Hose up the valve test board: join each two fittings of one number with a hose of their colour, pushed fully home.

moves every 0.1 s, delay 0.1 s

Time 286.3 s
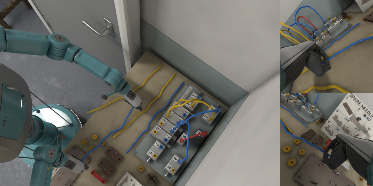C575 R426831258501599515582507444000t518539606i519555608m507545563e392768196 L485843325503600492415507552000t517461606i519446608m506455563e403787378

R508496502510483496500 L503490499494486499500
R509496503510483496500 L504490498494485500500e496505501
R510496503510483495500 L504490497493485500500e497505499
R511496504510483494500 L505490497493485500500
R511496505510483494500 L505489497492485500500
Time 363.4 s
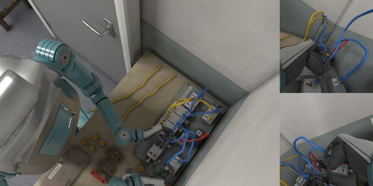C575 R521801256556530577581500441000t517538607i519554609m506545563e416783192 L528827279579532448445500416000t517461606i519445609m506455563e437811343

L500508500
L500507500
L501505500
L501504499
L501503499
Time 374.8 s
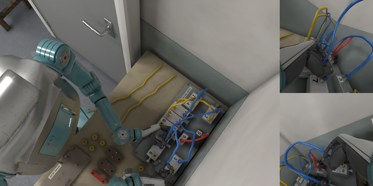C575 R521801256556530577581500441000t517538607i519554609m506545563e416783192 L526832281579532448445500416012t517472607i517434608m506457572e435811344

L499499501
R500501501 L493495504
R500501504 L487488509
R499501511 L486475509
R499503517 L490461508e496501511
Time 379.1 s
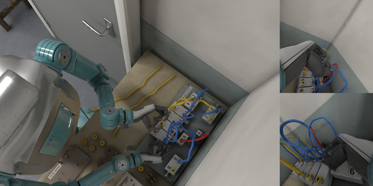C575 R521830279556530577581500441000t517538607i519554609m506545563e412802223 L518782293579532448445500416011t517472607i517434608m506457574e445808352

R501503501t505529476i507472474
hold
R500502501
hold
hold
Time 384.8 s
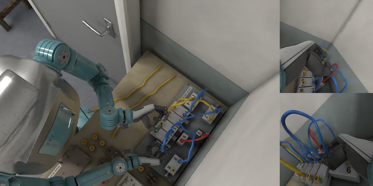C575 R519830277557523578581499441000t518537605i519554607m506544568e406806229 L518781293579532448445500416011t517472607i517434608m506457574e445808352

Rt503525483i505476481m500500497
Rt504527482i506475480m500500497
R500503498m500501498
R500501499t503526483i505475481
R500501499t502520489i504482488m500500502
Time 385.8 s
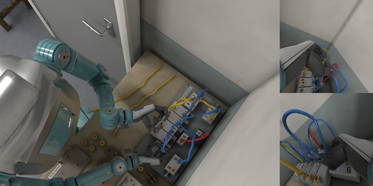C575 R519830277558524578581500441001t518535606i519559607m506544571e407806228 L518782293579532448445500416011t517472607i517434608m506457574e445808352

Rt500499500i500501500m500500502 L500500500
R500499499t500501500i500499500
R499497497
R498495496
hold
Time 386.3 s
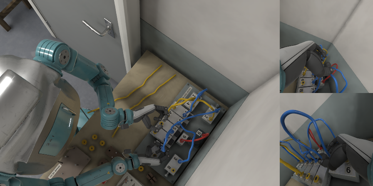C575 R519830277558524578581500441006t518532607i518562608m506544574e407806227 L518782293579532448445500416011t517472607i517434608m506457574e445808352

hold
hold
Rt500504500i501495500
hold
Ri501495500
Rt500502500i500495500
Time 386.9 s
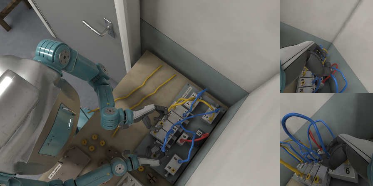C575 R518829276558524578581500441001t518535607i519558608m506544574e406806225 L518782293579532448445500416011t517472607i517434608m506457574e445808352

Ri500495500
Rt500502499i501494499
Rt500499499i500498499
Rt501509494i502490493m500500498
Rt502516491i503485490m500500497
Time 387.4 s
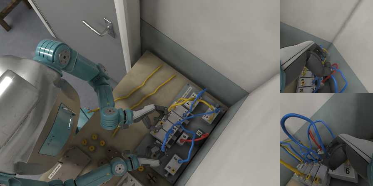C575 R518829276558524578581500441000t518535607i519555609m506544574e406805225 L518782293579532448445500416011t517472607i517434608m506457574e445808352

Rm500500497
R500502500m500500497
R501507500m500500497
R501510501m500500497
Rt501518490i503484489m500500497
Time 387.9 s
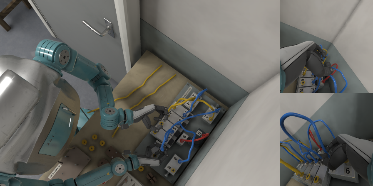C575 R519829276558524578581500441000t519536606i519554608m507544570e406806227 L518781293579532448445500416011t517472607i517434608m506457574e445808352

Rt502520488i504481487m500500497
R499508498t502523485i504479484m500500497
R499508498500500501500t503525483i505477482m500500497
Rt503527481i506475480m500500497
Rt503528480m500501498
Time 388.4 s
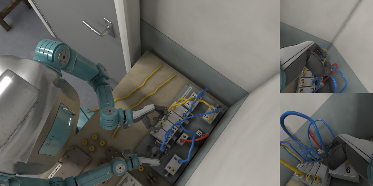C575 R519830277557524579581499441000t519536605i519553606m507544565e406806228 L518781293579532448445500416011t517472607i517434608m506457574e445808352

Ri506475480
R500509498
R501515499
R500519499
R498521499
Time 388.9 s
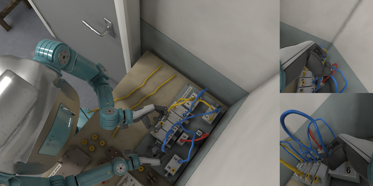C575 R519832277557523579581500441000t519537604i519554606m507545563e406806230 L518781293579532448445500416011t517472607i517434608m506457574e445808352

R498519497t503527481
Ri506475481
R499517495
R498516495
hold
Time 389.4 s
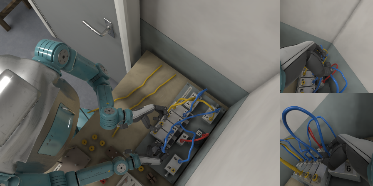C575 R520832278557523579581499442000t519537603i519553605m507545563e406807235 L517781293579531448445500416011t517472607i517434608m506457574e445808352

Ri506475482
Rt503527483
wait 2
R498507495
R498500496
R499497497
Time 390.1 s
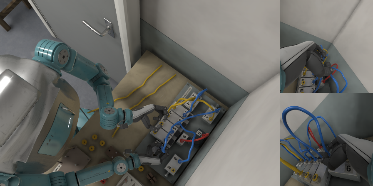C575 R519832278557524579581499441000t519537604i519553605m507545563e406806233 L517781293579531448445500416011t517472607i517434608m506457574e445808352

R499496498t503527481
R499497499i506475480
hold
hold
hold
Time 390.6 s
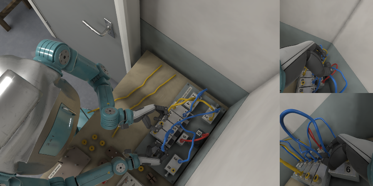C575 R519831277557524578581500441000t519537605i519554607m507545563e407806228 L518781293579532448445500416011t517472607i517434608m506457574e445808352

R500501500
R500502500
Rt502520488i504482487m500499502
Rt500506498i501498497m500500506
Rt499493502i499510501m500499510
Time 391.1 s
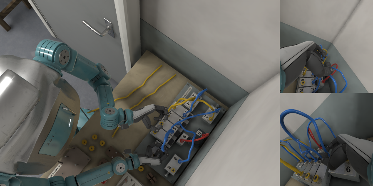C575 R519831277557524578581500441000t519537605i519554607m507545563e406806229 L518781293579532448445500416011t517472607i517434608m506457574e445808352

Rt499490503i498512501
R500502499t499489503i498512501
Rt499495500i499505500m500500502
Rt500500499
R499499499i500499500 L499500501
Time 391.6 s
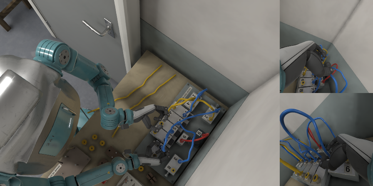C575 R519831277557524578581500441013t518527608i517567608m507544573e406806229 L518782293579532448445500416011t517472607i517434608m506457574e445808352

R493496494 L494498503
R486493489 L489496504501500501500
R484492490 L489497502505504503500
R486493495500499501500 L494498499510507505500
R489494499 L500499497514509506500
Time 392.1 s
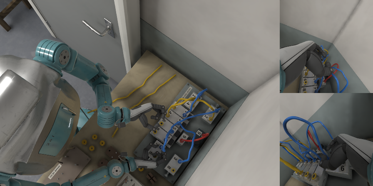C575 R514829274557524578581500441012t518528607i517566608m507544574e403806221 L514780294578535447443502418011t517472607i517434608m506457574e444809353

R490494500499499501500 L502499495515510506500
R490494501 L503500493515511506500e518491504
R489494503499499501500 L504500492515511506500e519490503
R488494505 L506502490514511505500e519490501
R488493505500499501500 L506503489513511505500
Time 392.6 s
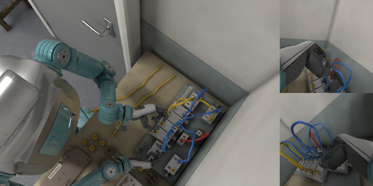C575 R508826274556526579582501442012t518528607i517566608m507544574e401805214 L515781291563556447429515432011t517472607i517434608m506457574e452805354

R491495504 L504502492508507503500
R497498502500499500500 L501500497503503501500
L500500500
R500500500
hold
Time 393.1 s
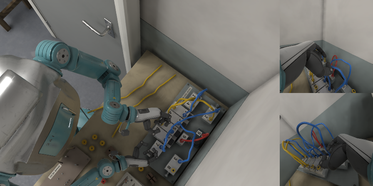C575 R505824276554527579582501443012t518528607i517566608m507544574e400805211 L516782288555566448421520442011t517472607i517434608m506457574e457802354

hold
hold
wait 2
B497501503
B488504510
B476508521
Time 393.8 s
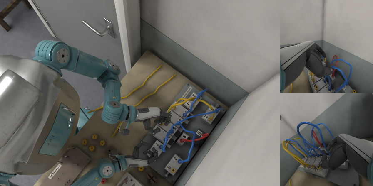C575 R504824278553527580583502444012t518528607i517566608m507544574e399804212 L515782290555566449422520441011t517472607i517434608m506457574e454802356

B464511531
B455514540
R499499500 B447516546
B442517551
B440518552
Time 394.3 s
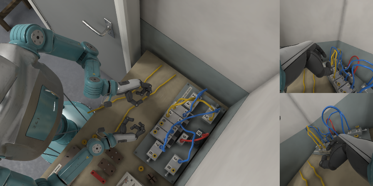C575 R486824308542527587590502456012t518528607i517566608m507544574e393804227 L496782322562566456430520431011t517472607i517434608m506457574e431802376

B442517552
B446516548
B452514543
B460512535
B471509526
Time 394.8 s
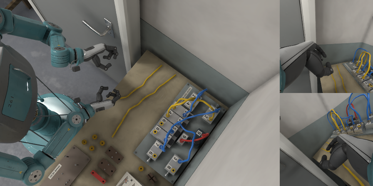C575 R457824345526527593596501473012t518528607i517566608m507544574e380804248 L463782361569565468444520419011t517472607i517434608m506457574e389802402

B483506515
hold
hold
hold
hold
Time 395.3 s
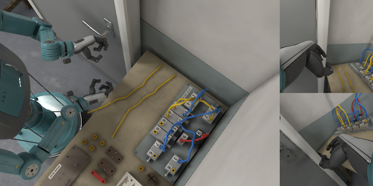C575 R450824352522527594597501477012t518528607i517566608m507544574e375804253 L456782367570565471447520417011t517472607i517434608m506457574e376802407

hold
hold
hold
R499504493496497503500 L507508495504506502500
R497507485493494507500 L514516490508512505500
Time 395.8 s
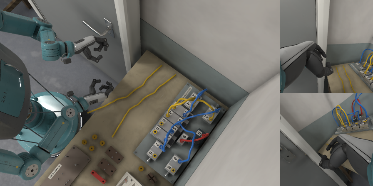C575 R450824352521527594597502477012t518528607i517566608m507544574e375804253 L456782367569566471447520418011t517472607i517434608m506457574e377802407

R498509480491493509500 L518518487510515506500
R497509481490494510500 L518516488510515506500
R497508483490495510500 L516514489510515506500
R497507485491496510500 L515513490510516506500
R498506485491497510500 L514511490510516505500
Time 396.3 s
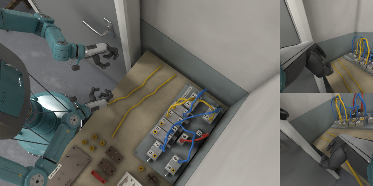C575 R448829342506545589598515486012t518528607i517566608m507544574e388791240 L464792361553578468425526439011t517472607i517434608m506457574e380799411

R498506485490498511500t500499500i500501500e522469490 L514510490510516505500t500501500i500499500e513487509
R497505486490500511500e520471494 L513510490510516504500e514486508
R497505488490501510500t499497500i499502500e516475497 L513509491510516504500t500503500i500498500
R497505488490502509500e513480499 L513509491510516504500
R497504489490503509500t500497500i500502500 L513508490510516504500t499503500i499498500
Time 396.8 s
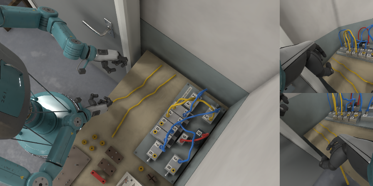C575 R446833334496559580594530482014t517527607i517568608m507544574e398777236 L471797356537588470409528469014t518473607i517432608m506457574e387792415

R497505489489504509500t500498500i500502500 L512508491509516504500t499502500i499498500
R497504489488505509500t500498500i500503500 L511506491509517503500t499502500i499497500
R497504490488507508500t499497500 L511506492509517503500t500503500i500497500
R496504491487507507500i499502500 L511506492509517503500
R497504492486508506500t499496500i499503500 L511507492509517503500t500504500i500497500
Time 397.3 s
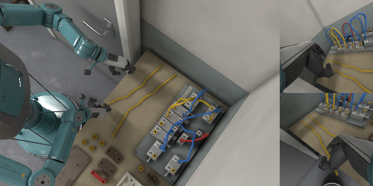C575 R444835328493573567585539466019t517523607i517571608m507544574e403771237 L477802351523595478403524503019t517477606i517429608m506457574e394785415

R497504492485509505500 L510507492509517503500
R498504492485510504500t500496500i500504500e511494520 L509506492508517503500t499504500i499496500
R498504493484510504500t500498500 L509506492508517504500t499502500i499498500
R497505494483509503500t500496501i500504500 L508506493507516504500t499504501i499496500
R497505495483509502500t500498500 L508506494506516503500
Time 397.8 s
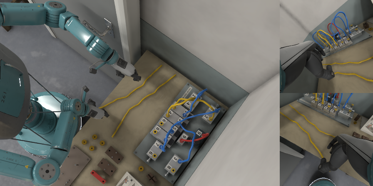C575 R443838323495589546574534442026t516518607i517576608m507544574e408768246 L481805347511599488408515536026t516482607i516425608m506457574e401777412

R498505496483509501500t499496502i499503502 L507506495506515503500t500504502i500496502
R498505497482509501500t499498500i499501500 L506506495506514503500t500501500i500499500
R498505498482509500500t499496503i499503503 L505506495505514503500t499503503i499497503
R498506499482508500500t499497503i499503503e502501536 L505506496505514503500i499498503
R499508499484507500500e500502535 L504508497505512503500
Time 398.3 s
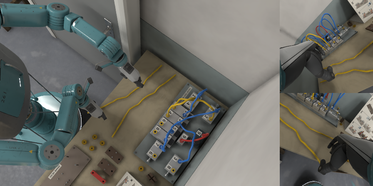C575 R441841320499599516563513423033t515514609i515580610m507544574e411769262 L484809345503600496421505561033t515486609i515420610m506457574e407771406

R500509499487505499500 L503510498504509502500t500501501
R499507500492503499500 L501507499502505501500
R499503500
hold
L500500500500500500500
